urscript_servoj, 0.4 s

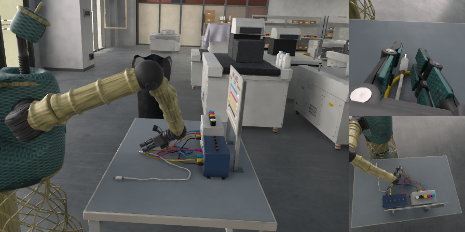R joints 118 18 33 100 10 -60 51, 610 32 51, -59 59 -55, 70 71 0, 26. Torso joints 585. Base. Camera 265 -1497 726, 30 91 -30, 95 -30 3
servoj([2.0544, 0.3186, 0.5752, 1.7457, 0.1703, -1.0431, 0.8948])
rq_move(196)
set_torso([0.585])
set_base([0.000, 0.000, 0.0000])

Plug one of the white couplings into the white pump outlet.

servoj([2.0417, 0.3130, 0.5753, 1.7463, 0.1701, -1.0290, 0.8884])
rq_move(203)
